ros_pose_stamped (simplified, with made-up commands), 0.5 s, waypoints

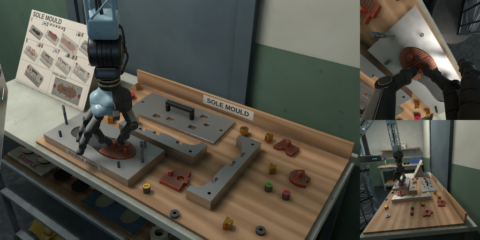R 411 266 79, -2 2 -100, -100 7 2, 13, tips 0 -19 175, 30 99 175, 0 17 178, -30 99 175. Base. Camera 314 -640 729, 26 79 -55, 95 -32 0
pose: {position: {x: 0.4114, y: 0.2661, z: 0.0786}, orientation: {x: 0.681, y: -0.732, z: -0.013, w: 0.003}}
gripper: {position: 0.0131}
thumb: {thumb_x: 0.0000, thumb_y: -0.0192, thumb_z: 0.1754}
index: {index_x: 0.0303, index_y: 0.0993, index_z: 0.1749}
middle: {middle_x: 0.0000, middle_y: 0.0173, middle_z: 0.1779}
ring: {ring_x: -0.0303, ring_y: 0.0989, ring_z: 0.1751}
base: {forward: 0.0000, left: 0.0000, turn_left: 0.000}

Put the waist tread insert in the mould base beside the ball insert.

pose: {position: {x: 0.4533, y: 0.2157, z: 0.1376}, orientation: {x: 0.588, y: -0.809, z: -0.022, w: 0.014}}
gripper: {position: 0.0350}
thumb: {thumb_x: 0.0000, thumb_y: -0.0302, thumb_z: 0.1754}
index: {index_x: 0.0303, index_y: 0.1198, index_z: 0.1617}
middle: {middle_x: 0.0000, middle_y: 0.0272, middle_z: 0.1778}
ring: {ring_x: -0.0303, ring_y: 0.1226, ring_z: 0.1589}
base: {forward: -0.0001, left: 0.0000, turn_left: 0.000}
